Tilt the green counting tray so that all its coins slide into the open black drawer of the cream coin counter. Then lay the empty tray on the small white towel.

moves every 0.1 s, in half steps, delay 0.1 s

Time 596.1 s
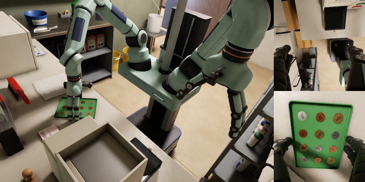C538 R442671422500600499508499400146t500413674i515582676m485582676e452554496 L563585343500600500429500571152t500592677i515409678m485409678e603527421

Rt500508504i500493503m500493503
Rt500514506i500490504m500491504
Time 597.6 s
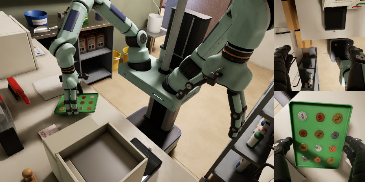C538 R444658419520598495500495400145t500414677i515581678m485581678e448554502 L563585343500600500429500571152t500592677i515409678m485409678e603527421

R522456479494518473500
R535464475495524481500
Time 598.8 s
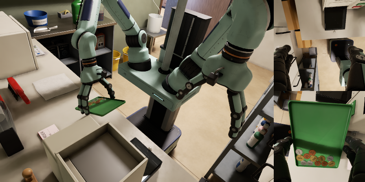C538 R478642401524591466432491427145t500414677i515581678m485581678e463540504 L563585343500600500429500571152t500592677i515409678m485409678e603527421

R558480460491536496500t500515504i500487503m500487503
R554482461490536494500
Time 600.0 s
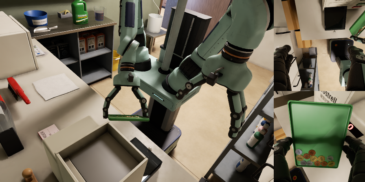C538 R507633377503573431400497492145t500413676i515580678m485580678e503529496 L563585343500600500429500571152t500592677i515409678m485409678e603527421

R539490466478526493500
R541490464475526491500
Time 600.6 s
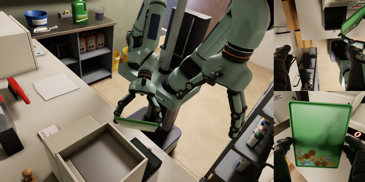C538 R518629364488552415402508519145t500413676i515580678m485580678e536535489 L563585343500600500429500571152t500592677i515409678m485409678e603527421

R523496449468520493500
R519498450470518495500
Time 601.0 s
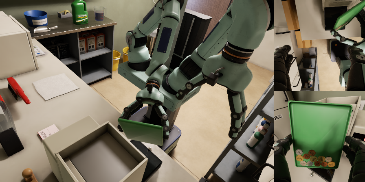C538 R523628354479535409406518528145t500413676i515580678m485580678e551545483 L563585342500600500429500571152t500592677i515409678m485409678e603527421

R504500489
R501500496496502499500
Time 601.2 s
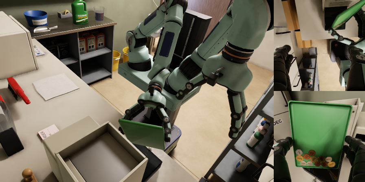C538 R523628353477531408406519530145t500413676i515580678m485580678e554547482 L563585343500600500429500571152t500592677i515409678m485409678e603527421

R500500500
hold
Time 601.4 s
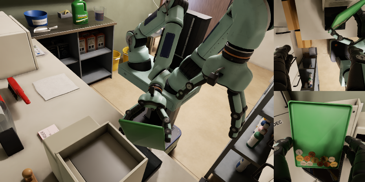C538 R523628352477531408407520530145t500413676i515580678m485580678e553548482 L563585343500600500429500571152t500592677i515409678m485409678e603527421

R498500500500500502500
R499502496499498506500
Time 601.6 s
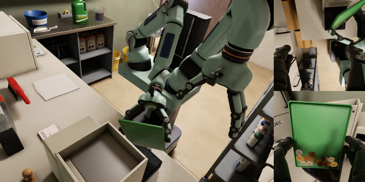C538 R523628352477531408407520530145t500413676i515580678m485580678e554548482 L563585343500600500429500571152t500592677i515409678m485409678e603527421

R498506490497496513500
R494510485494494518500
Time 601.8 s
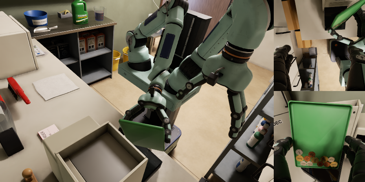C538 R523628351477529407405516529145t500413676i515580678m485580678e555549481 L563585343500600500429500571152t500592677i515409678m485409678e603527421

R494514481491494523500
R492516481490496521500
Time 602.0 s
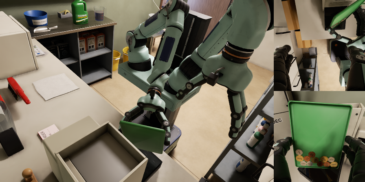C538 R522630349477524406404509526145t500413676i515580678m485580678e556553478 L563585343500600500429500571152t500592677i515409678m485409678e603527421

R492522483488496519500
R489528488487498513500e521552468
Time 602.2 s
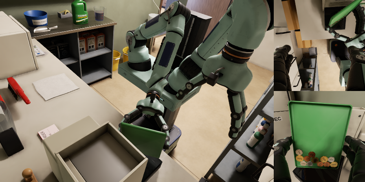C538 R521632347477519405403503524145t500413676i515580678m485580678e558557475 L563585343500600500429500571152t500592677i515409678m485409678e603527421

R486536493486500509500
R489536496487500505500
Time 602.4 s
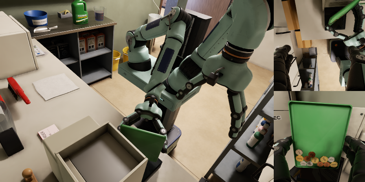C538 R520635346476513404403500524145t500413676i515580678m485580678e560563471 L563585343500600500429500571152t500592677i515409678m485409678e603527421

R491538498488500503500
R494534499490500502500
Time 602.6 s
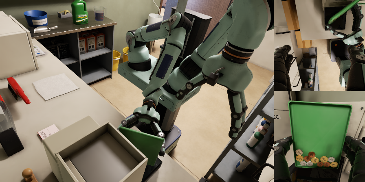C538 R519639346476509403403500524145t500413676i515580678m485580678e561568468 L563585343500600500429500571152t500592677i515409678m485409678e603527421

R496528501492500502500
R496520501494500501500
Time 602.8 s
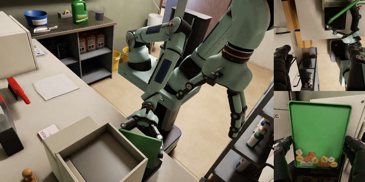C538 R518643346476506403403500524145t500413676i515580678m485580678e561572466 L563585343500600500429500571152t500592677i515409678m485409678e603527421

R497516503492500502500
R497510505488500503500
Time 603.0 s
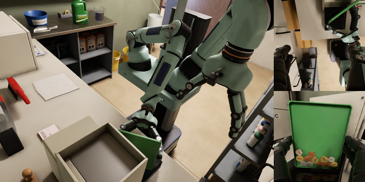C538 R518644346476503403403500524145t500413676i515580678m485580678e562574465 L563585343500600500429500571152t500592677i515409678m485409678e603527421

R499506506484500504500e519538492
R500504510483500506500
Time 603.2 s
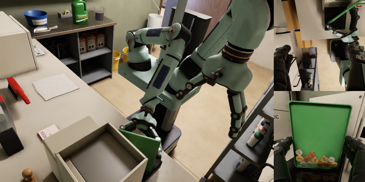C538 R518645347476498403403501524145t500413676i515580678m485580678e563578464 L563585343500600500429500571152t500592677i515409678m485409678e603527421

R501504512481500506500
R499504513479500505500t500515503
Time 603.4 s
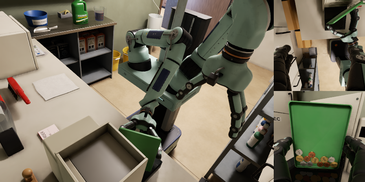C538 R518645348476491403403500524145t500413676i515580678m485580678e565583463 L563585343500600500429500571152t500592677i515409678m485409678e603527421

R500504510481500505500e498538484
R500504510482500504500e488526482
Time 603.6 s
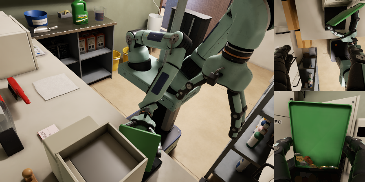C538 R518645349477484404403500524145t500413676i515580678m485580678e565587462 L563585343500600500429500571152t500592677i515409678m485409678e603527421

R500500510484500504500e489520486
R502494510488500503500e499514494
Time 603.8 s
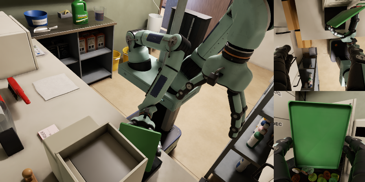C538 R518645350477478405403500524145t500413676i515580678m485580678e564589460 L563585343500600500429500571152t500592677i515409678m485409678e603527421

R504486507492500502500
R503478505
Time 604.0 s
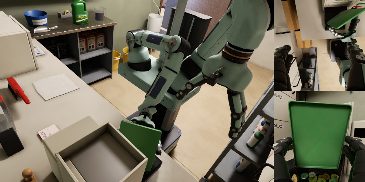C538 R518644351477475406403500524145t500413676i515580678m485580678e564589460 L563585343500600500429500571152t500592677i515409678m485409678e603527421

R501472504
R503462503502500500500
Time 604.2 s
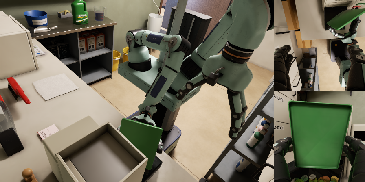C538 R519641352477475406403500524145t500413676i515580678m485580678e565587461 L563585343500600500429500571152t500592677i515409678m485409678e603527421

R505456503506500499500
R505460503506500499500
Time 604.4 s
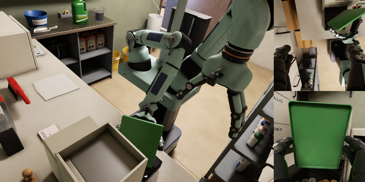C538 R519637352477477406403500524145t500413676i515580678m485580678e564582463 L563585343500600500429500571152t500592677i515409678m485409678e603527421

R502472501506500499500
R500488500
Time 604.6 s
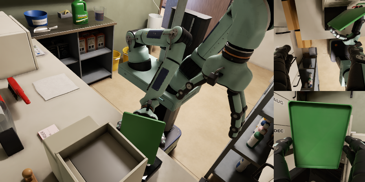C538 R519634352477479405403500524145t500413676i515580678m485580678e564578464 L563585343500600500429500571152t500592677i515409678m485409678e603527421

R500494500
hold
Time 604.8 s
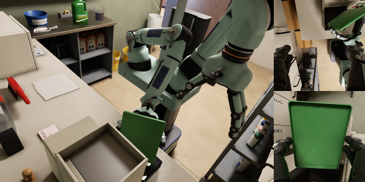C538 R519633352477480405403500524145t500413676i515580678m485580678e564577465 L563585343500600500429500571152t500592677i515409678m485409678e603527421

hold
R491496506502500500500
R483494516504502499500
